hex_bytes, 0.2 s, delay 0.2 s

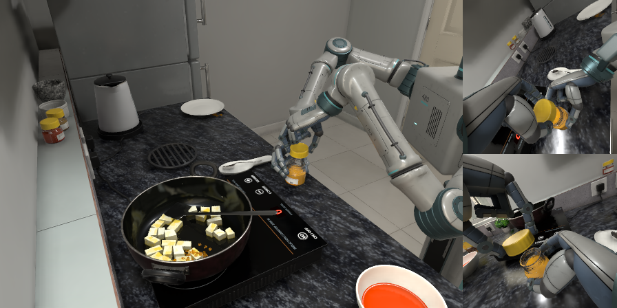R 164 513 777, 24 49 -84, -96 -1 -28, 47, tips 13 15 123, 24 76 123, 6 77 123, -8 29 64, -17 31 56. L 170 435 771, 0 100 0, 97 0 -24, 42, tips 16 -19 122, 24 -76 123, 8 -76 124, -7 -29 64, -17 -31 56. Camera 592, -1 50 86, 100 3 0

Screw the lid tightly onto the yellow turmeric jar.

7FE7FA800821818840A7F8008008008008008008008008008008008008008008008007FD82E7FF801837B46800800800800800800800800800800800800800800800
